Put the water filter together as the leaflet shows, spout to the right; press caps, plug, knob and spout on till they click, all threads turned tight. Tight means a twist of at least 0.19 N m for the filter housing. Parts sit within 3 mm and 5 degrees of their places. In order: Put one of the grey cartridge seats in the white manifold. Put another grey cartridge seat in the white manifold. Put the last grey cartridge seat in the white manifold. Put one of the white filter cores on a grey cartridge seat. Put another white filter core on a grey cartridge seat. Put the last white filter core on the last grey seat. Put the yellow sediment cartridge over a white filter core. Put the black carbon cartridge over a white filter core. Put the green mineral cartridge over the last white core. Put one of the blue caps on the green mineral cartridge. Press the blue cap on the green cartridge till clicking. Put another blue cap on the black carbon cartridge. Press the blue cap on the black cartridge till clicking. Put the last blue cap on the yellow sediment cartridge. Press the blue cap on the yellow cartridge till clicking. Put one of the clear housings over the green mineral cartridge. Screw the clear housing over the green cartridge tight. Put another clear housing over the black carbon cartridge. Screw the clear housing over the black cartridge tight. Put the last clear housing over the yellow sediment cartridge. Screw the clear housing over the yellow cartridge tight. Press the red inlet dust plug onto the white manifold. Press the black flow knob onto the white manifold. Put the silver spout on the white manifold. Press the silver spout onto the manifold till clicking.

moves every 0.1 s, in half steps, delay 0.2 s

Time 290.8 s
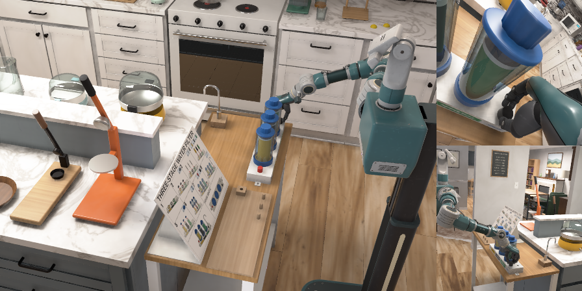C537 R572812721500600500406500534019t515527625i524559625m506563625r490543556l478541551e669730702

Re489490505
R501506497t500513497
R499500498t501515496i499497499m499491496
hold
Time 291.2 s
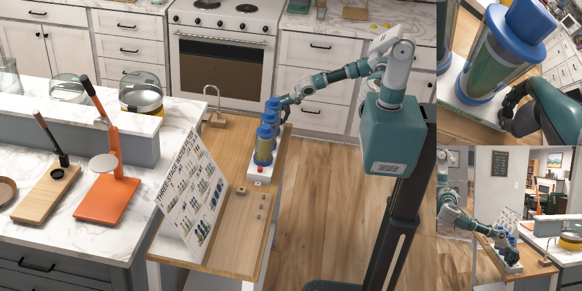C537 R572813721500600500406500534019t515526625i524559625m506562625r490543556l478541551e668729702

hold
R498500496
hold
hold
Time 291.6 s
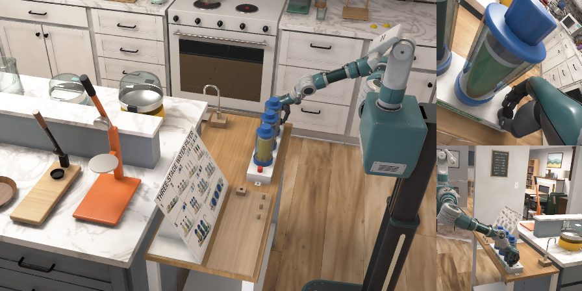C537 R572813722500600500406500534019t515527625i523559625m506562625r490543556l478541551e668729702

Rt500520494i499495498m500489496r500500501
R498502496t502532487i498489495m500483492l500500501
Rt503541481i497484493m499479489
R498504496e489490505
R498508496498498501500r500500499l501500500e485484506
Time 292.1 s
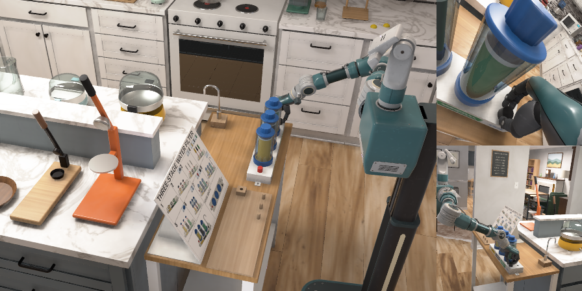C537 R572813721500600500406500534017t515528624i523558624m507562625r490543557l478542551e668729702

R498514496t506541481i498487495e485486506
R499518498t508541480i498488495e489490505
R499520498e487492506
R499522498
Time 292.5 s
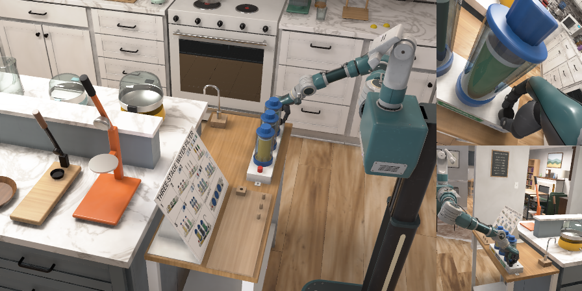C537 R572813721500600499406500533017t512527624i523555624m510562624r490543556l478542551e667727703

R499520498
R502512499t505541481i498486493m495482492
R502506499
R502500499
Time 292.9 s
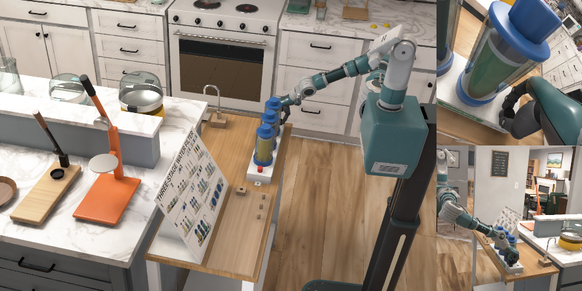C537 R572814721499600500406499533015t515527624i523554623m510561623r490543556l478542551e666726703

R500496504i498495498m499480491
R502496506t499532484i497493498m500479491
Ri497490496m500480491
R510498502502502499500i496484493m498483491
